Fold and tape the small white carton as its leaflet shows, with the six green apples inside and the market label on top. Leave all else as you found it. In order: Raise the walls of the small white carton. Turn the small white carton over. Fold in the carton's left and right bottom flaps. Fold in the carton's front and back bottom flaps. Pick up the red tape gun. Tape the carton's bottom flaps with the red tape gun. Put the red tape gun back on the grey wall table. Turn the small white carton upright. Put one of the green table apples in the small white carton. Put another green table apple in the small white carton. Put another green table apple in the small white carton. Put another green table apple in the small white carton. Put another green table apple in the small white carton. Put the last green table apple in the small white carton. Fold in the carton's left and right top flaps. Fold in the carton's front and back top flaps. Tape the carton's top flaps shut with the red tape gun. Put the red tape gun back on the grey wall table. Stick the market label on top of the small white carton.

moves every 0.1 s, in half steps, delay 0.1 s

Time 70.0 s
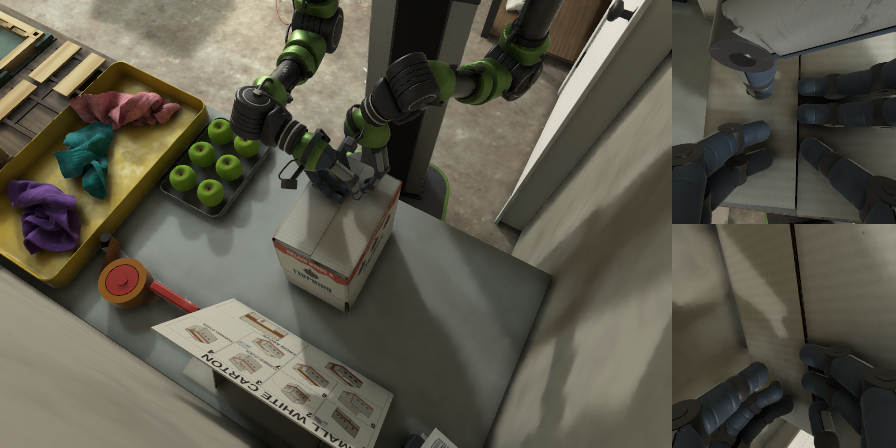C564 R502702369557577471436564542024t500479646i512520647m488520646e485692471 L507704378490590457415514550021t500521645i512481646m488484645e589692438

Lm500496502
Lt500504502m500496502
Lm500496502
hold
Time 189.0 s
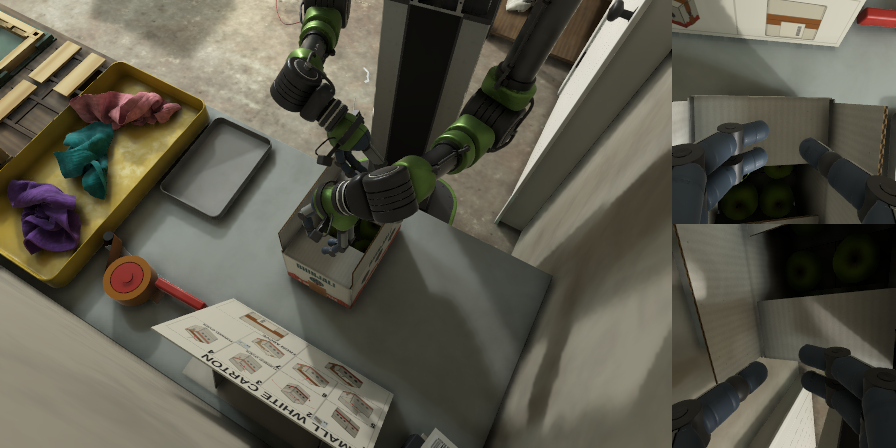C564 R511706383539589477425546547024t500478646i512520646m488520647e491688486 L489709348472595486418484556023t500521645i512480647m488480646e573688404

R391452495489500490500 L591440524476498496500
R390470499491498490500 L606430532475496493500
R408498501493498489500 L607428539475494493500
R429526502497498486500 L601440545479492494500
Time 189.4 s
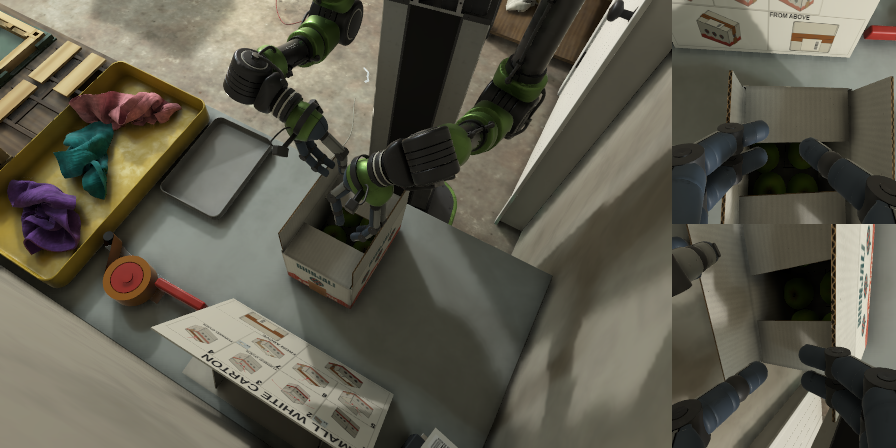C564 R493699382547584471429555544024t500478646i512520646m488520647e496690477 L505698351473592471418493556023t500521645i512480647m488480646e582691413

R456548505498500482500 L585472548486492493500
R475556506499502480500 L572508549495492492500
R489542507 L561552554507494488500
R497522503500502494500 L555580560514496486500
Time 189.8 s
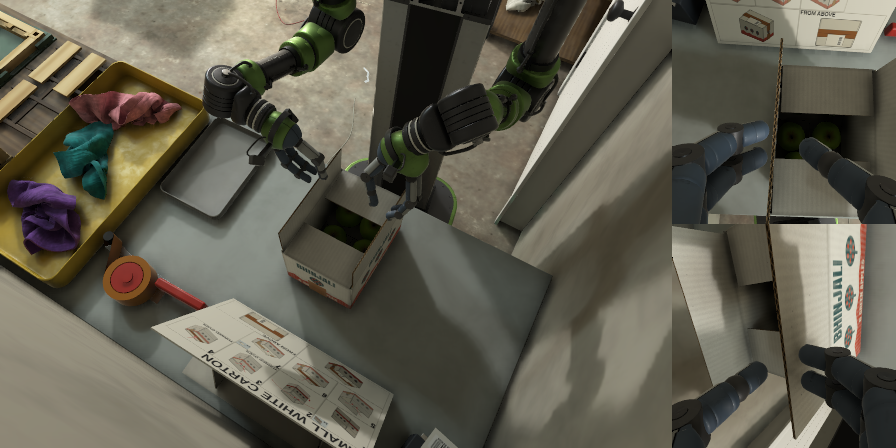C564 R485706383556577470436564543024t500478646i512520646m488520647e496691472 L520695359478590463415501553023t500521645i512480647m488480646e592692424

L546584555515496486500
L535568544515498488500
L520540526
L508518513
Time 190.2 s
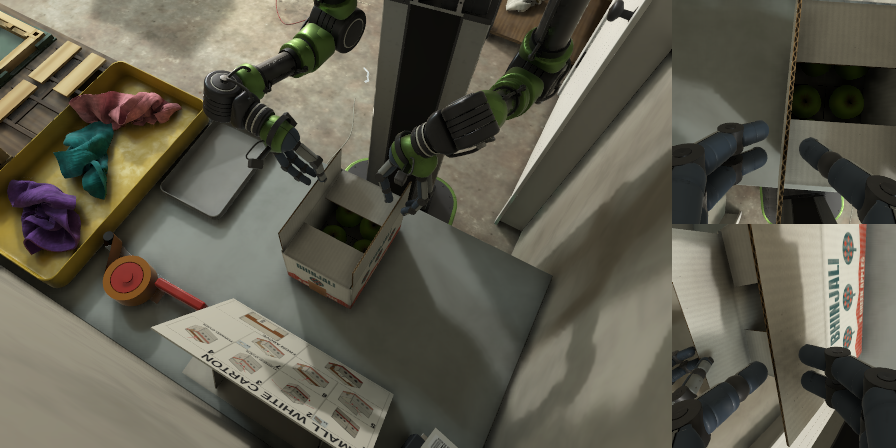C564 R485708383557576469437564543024t500478646i512520646m488520647e496691472 L528708368486595471414503551023t500521645i512480647m488480646e601690435

hold
R501500503
hold
hold
hold
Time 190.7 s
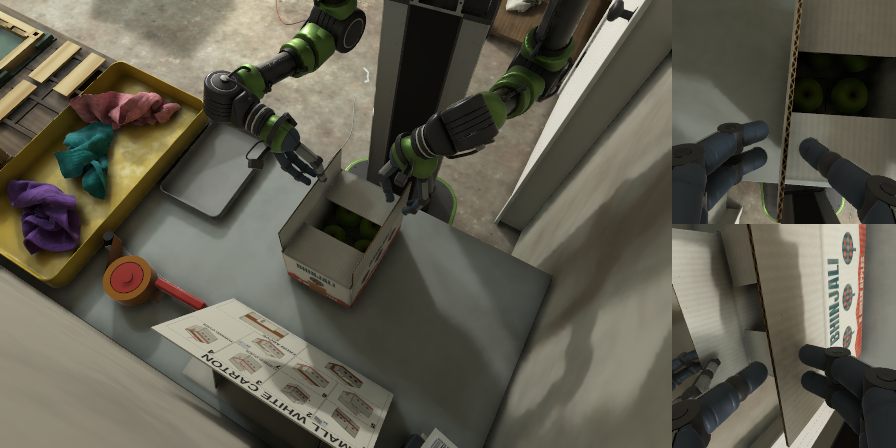C564 R485708383557576469437564543024t500478646i512520646m488520647e497691473 L528710369487595472414503551023t500521645i512480647m488480646e602690436

R503498497 L497500501
R505498491 L493500502
R513500488500498500500 L487500506
R524500485 L481500510
R536500481 L475500516496500499500
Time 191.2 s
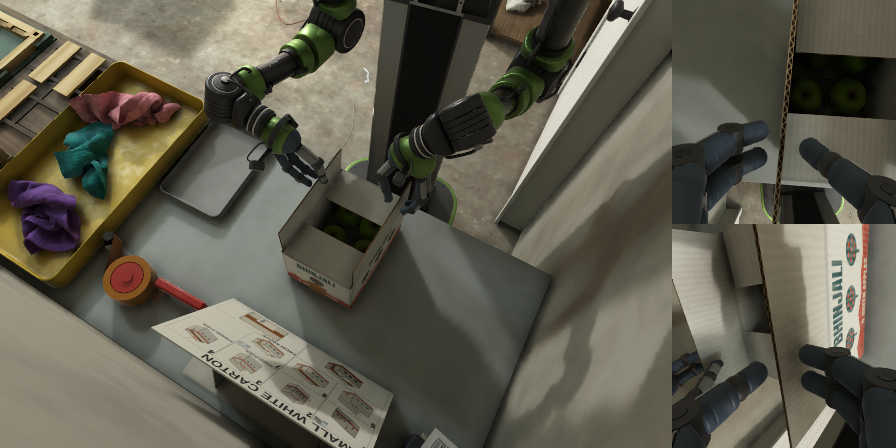C564 R485708381557576469437564543024t500478646i512520646m488520647e496691472 L527710369487595472414503551023t500521645i512480647m488480646e602690435

R545502476 L468500523494500500500
R550508473 L466504524492500499500
R553516472 L465508526492502499500m500502500
R547522475i500497500m500497499 L466514524492502499500i500503499
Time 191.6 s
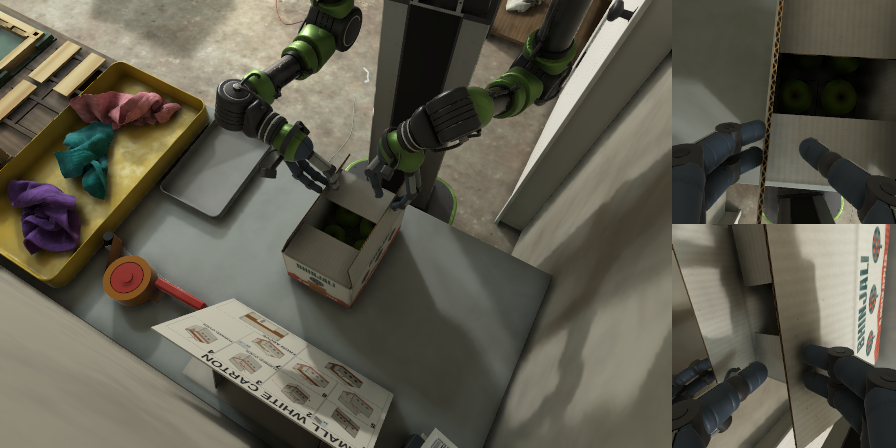C564 R492709377557577470436564543027t500478646i512523647m488523647e495691473 L522710372488594469414506551026t500521645i512478647m488477647e603690434

R542526479i500495500m500496499 L466518524492502499500m500506499
R534528482i500493499 L468524523494502500500i500505498m500507499
R528530487i500492499m500499500 L469528521494502500500i500505498m500508498
R523530489 L474532518494502500500m500509498
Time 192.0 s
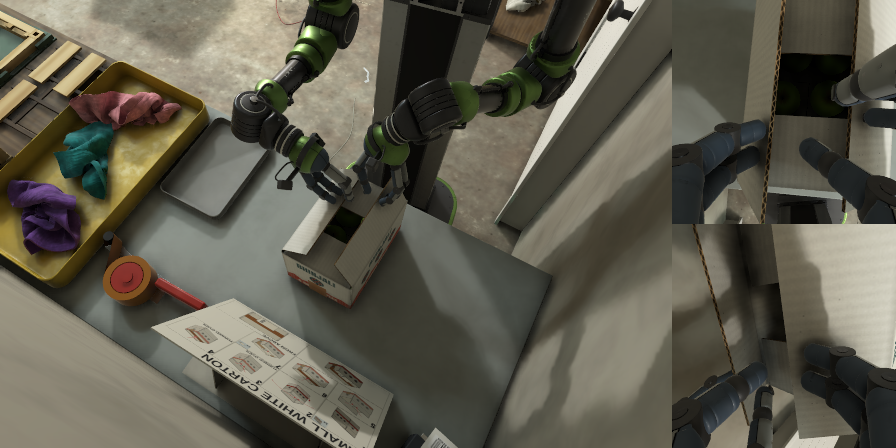C564 R499713373556577470436564543026t500478646i512523647m488520647e493691475 L516713376488593464415509552027t500521645i512478647m488475647e604690432

R518528492i500496500 L478536515492500499500i500502500m500510498
R515528493 L480538514491500501500i500499501m500511498
R513526494i500500501m500501500 L483540511493502502500m500511498
R510526495i500502501 L486540510496502501500t500505502m500511498
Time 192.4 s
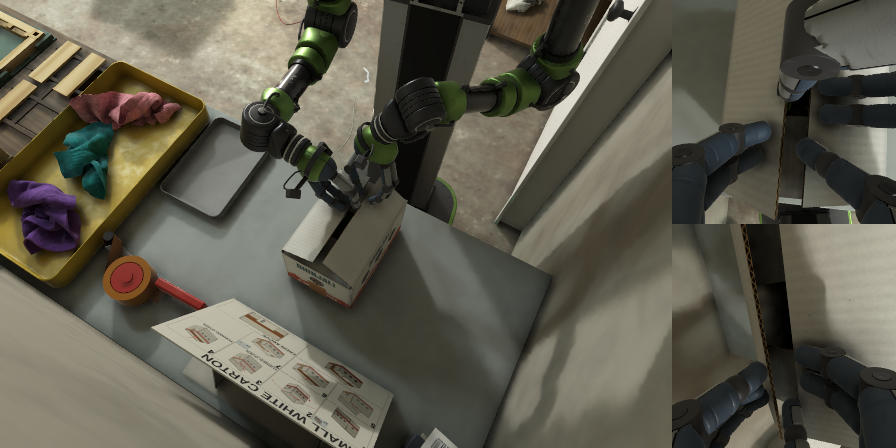C564 R502717371557577470436564543022t500478646i512516646m488519646e493691475 L512718378489591459415513551021t500517644i512481646m488477647e606690431

R506522496m500502501 L492536505t500504501m500512497
R503518499i500503500 L494530504
R503512499i500503500 L497524503t500504501m500510497
L496518499m500507498
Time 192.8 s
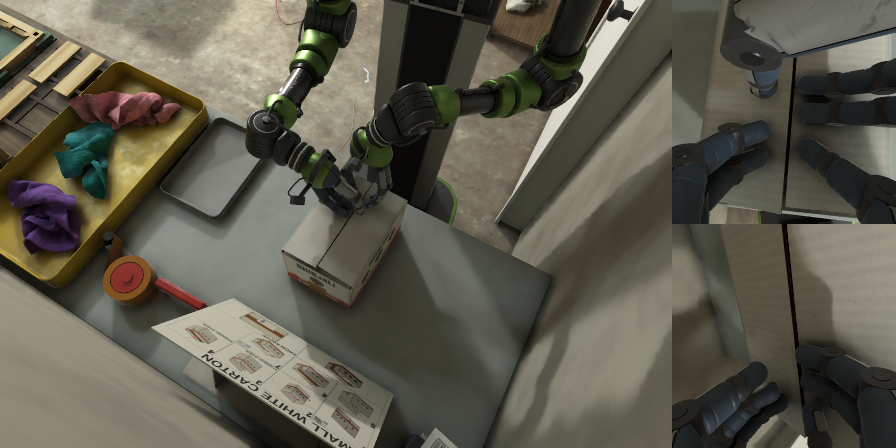C564 R504721370557577470436564543023t500478646i512518647m488520647e493691475 L511723379489590457416515552020t500519645i512481647m488482646e607690430

R499502502m500499500 L494516494t500506502m500505499
R499500502 Lm500502500
L496512494t500507502m500500501
Lt500508502m500499501
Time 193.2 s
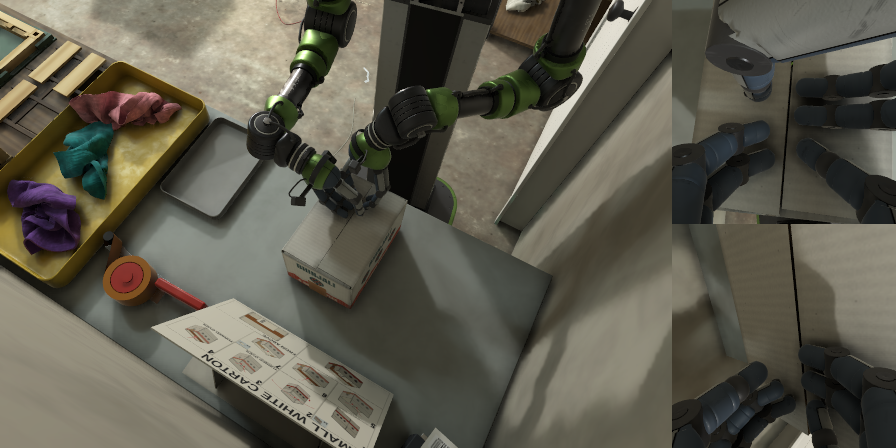C564 R504722371557576470436564543024t500478646i512520647m488520647e492691475 L510725379489590457416514552017t500518644i512481647m488486645e607690430

Lm500498502
Lt500509503m500497502
L499512496t500510503m500495502
R498500499 Lt500511503m500494502
R496500499 Lm500493502
R495500496 Lt500512504m500492502
Lm500492502
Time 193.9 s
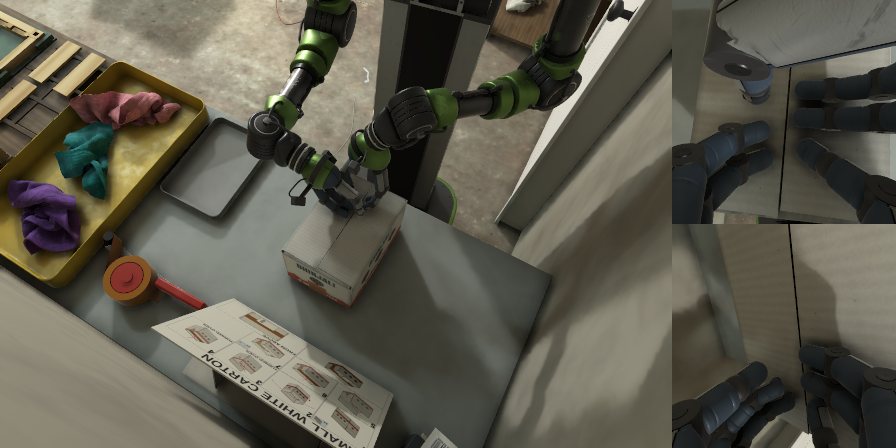C564 R504722371557576470436564543024t500478646i512520647m488520647e492691475 L509725379488590458416513552018t500518644i512481647m488485645e606690430

Lt500513504m500492502
Lm500493502
Lt500513503m500493502
Lt500514503
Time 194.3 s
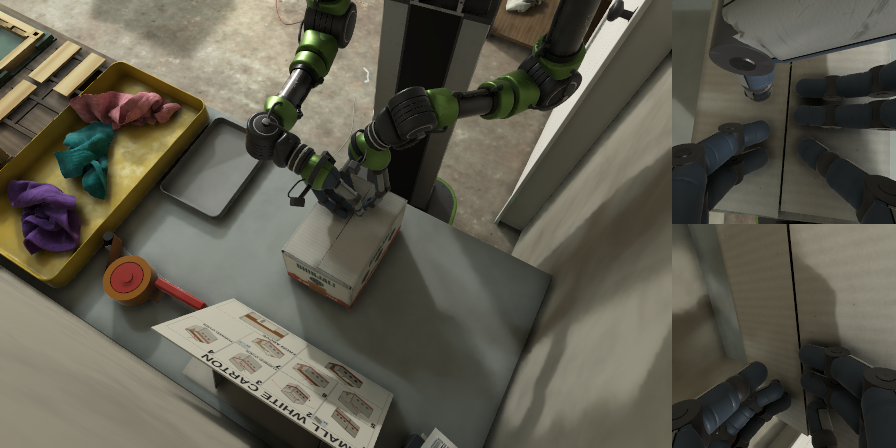C564 R504722370557576470436564543024t500478646i512520647m488520647e492691474 L509724379488590458416513552021t500519645i512481647m488480646e606690430

R491494501
R477478505
R461460507
R450450508502502501500 Lt500514504
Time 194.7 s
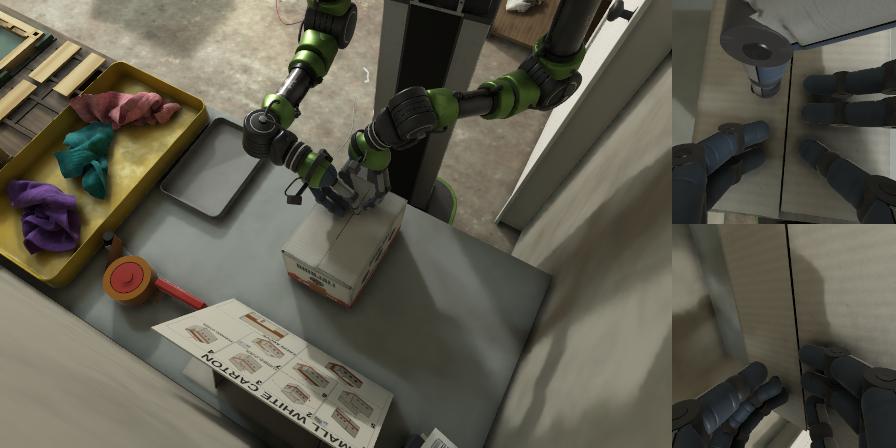C564 R502721370557576470436564543024t500478646i512520647m488520647e493691474 L509724379488590457416513552023t500520645i512481647m488479647e606690430

R437456503508506501500t500494500i500506500m500506500 Lm500496502
R419480488518516504500t500487500i500513500m500513500 Lt500515504
R401506473530526506500 Lt500515503
R385528461538536505500 Lm500497501
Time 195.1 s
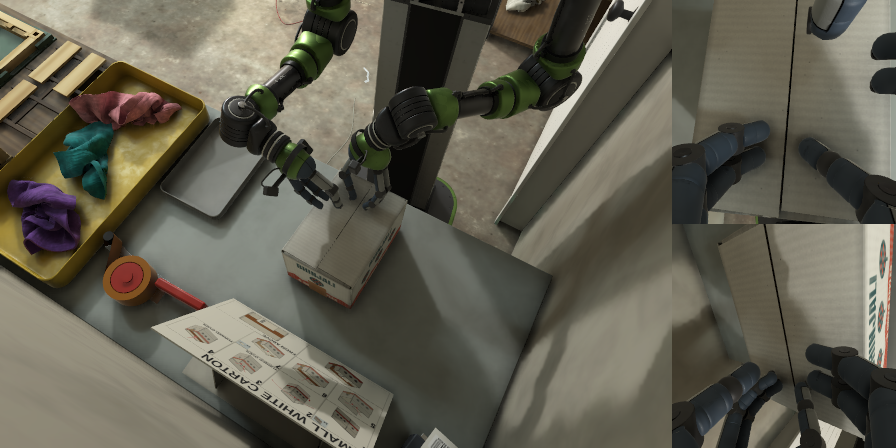C564 R489714370554579471438560550040t500470646i512528647m488528647e492691470 L510724379488590457415513552023t500520646i512481647m488479647e606690430

R373538452543544505500
R368544448545548505500
R368546448543552505500
R368546448541554504500 Lt500515503m500498501
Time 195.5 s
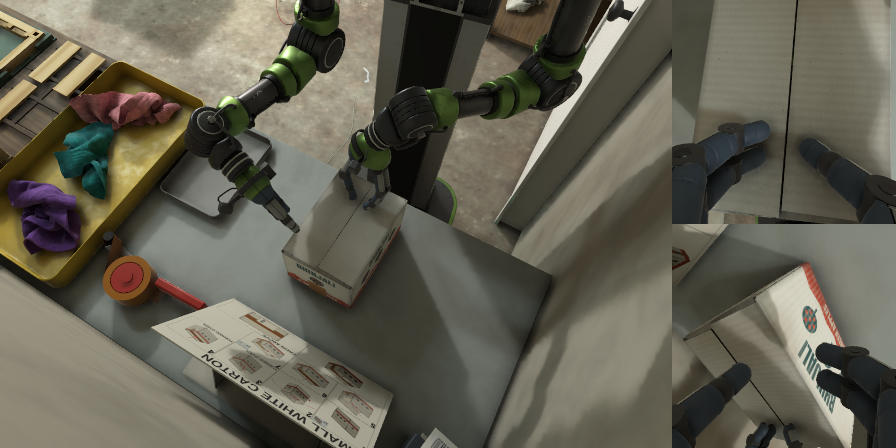C564 R470720364547586479452545575050t500466646i512532647m488533647e485692458 L510724379488590457415513552023t500520646i512481647m488479647e606690430

R367546450537554505500 Lt500515502
R368546448534556506500
R367546450532556505500 Lt500515502
R369546451530558506500
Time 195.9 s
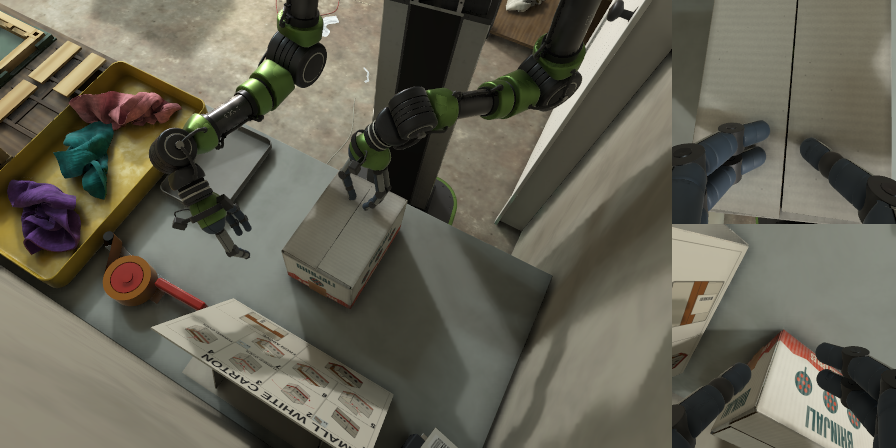C564 R446728355540591486480524595050t500466646i512533647m488533647e474690446 L510724379488590457415513552024t500521645i512481647m488479647e606690430

R369546451527558508500 Lm500499500
R370548449526560511500 Lt500514503
R370546449522560514500
R371546451517558517500
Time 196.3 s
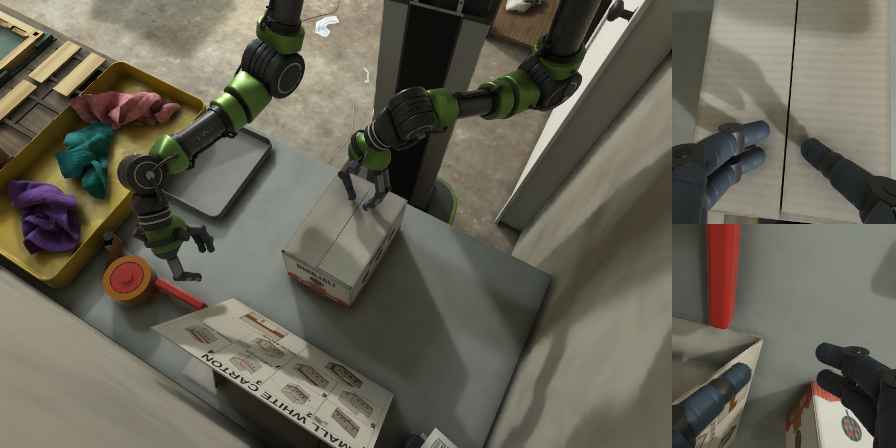C564 R420738345532594490519504598050t500466646i512533647m488533647e463684434 L509724378488590457415513552025t500522645i512481647m488479647e606690430

R384546456512552519500
R412546468507540517500
R445540480504526512500 Lm500500501
R474524491 Lt500514504
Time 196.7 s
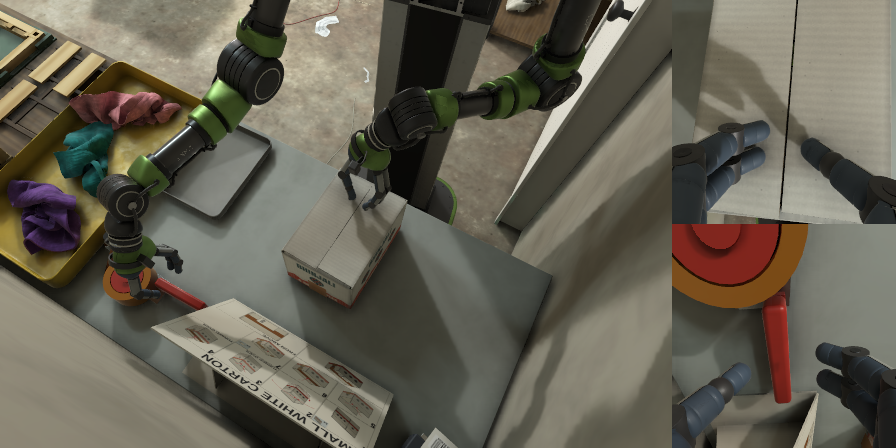C564 R402745338522597490545499589050t500466646i512533647m488533647e454677424 L509724378488590458416513552025t500522645i512481647m488479647e606690430

R491510497501504504500 Lm500501501
Lt500513504m500501500
R502502501
hold
